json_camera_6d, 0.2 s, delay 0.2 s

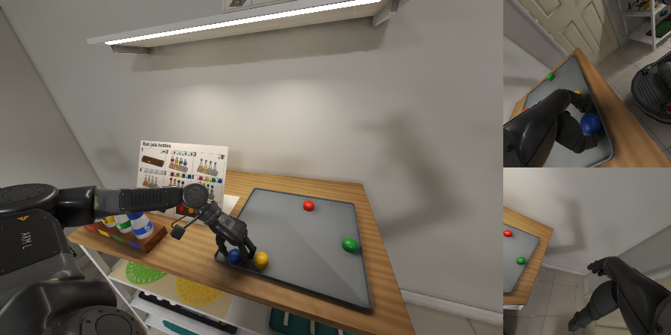R 381 11 136, 7 87 49, 63 -42 65, 96, tips 15 -12 123, 21 106 124, 4 106 125, -13 107 122, -28 104 102. L -49 263 542, 8 87 48, -94 -9 32, 49, tips 15 -17 124, 24 -76 126, 6 -85 125, -10 -40 64, -22 -40 58. Base. Camera 511, -7 -87 -49
{"right": {"position": [0.381, 0.011, 0.136], "rotation": [-0.770, -0.261, 0.583, 0.634, -0.418, 0.651], "gripper": 0.096, "thumb": [0.015, -0.012, 0.123], "index": [0.021, 0.106, 0.124], "middle": [0.004, 0.106, 0.125], "ring": [-0.013, 0.107, 0.122], "little": [-0.028, 0.104, 0.102]}, "left": {"position": [-0.049, 0.263, 0.542], "rotation": [-0.318, 0.479, -0.818, -0.945, -0.089, 0.315], "gripper": 0.049, "thumb": [0.015, -0.017, 0.124], "index": [0.024, -0.076, 0.126], "middle": [0.006, -0.085, 0.125], "ring": [-0.010, -0.040, 0.064], "little": [-0.022, -0.040, 0.058]}, "base": [0.000, 0.000, 0.000]}

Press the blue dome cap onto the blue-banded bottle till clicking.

{"right": {"position": [0.381, 0.011, 0.136], "rotation": [-0.770, -0.261, 0.583, 0.634, -0.419, 0.650], "gripper": 0.096, "thumb": [0.015, -0.012, 0.123], "index": [0.021, 0.106, 0.124], "middle": [0.004, 0.106, 0.125], "ring": [-0.013, 0.107, 0.122], "little": [-0.028, 0.104, 0.102]}, "left": {"position": [-0.049, 0.263, 0.544], "rotation": [-0.318, 0.479, -0.818, -0.945, -0.096, 0.312], "gripper": 0.045, "thumb": [0.015, -0.016, 0.124], "index": [0.025, -0.077, 0.126], "middle": [0.006, -0.077, 0.126], "ring": [-0.010, -0.040, 0.066], "little": [-0.021, -0.039, 0.060]}, "base": [0.000, 0.000, 0.000]}
